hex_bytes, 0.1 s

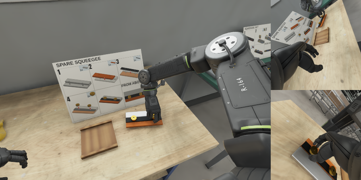R 92 505 351, 0 100 0, 24 0 -97, 34, tips 13 16 104, 20 63 105, 5 62 106, -8 34 55, -18 33 50. L -353 413 96, 0 100 0, -57 0 -82, 34, tips 12 -16 104, 20 -62 105, 5 -62 105, -8 -34 56, -18 -33 50. Base. Head -20 43. Camera 1424, 0 68 73, 100 0 0

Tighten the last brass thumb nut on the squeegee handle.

7FA7FA800800800800AB28008338008007DA8008007CD800800800800800800800800800800800800800951800800800800800800800800800800800800800800800800800800800800
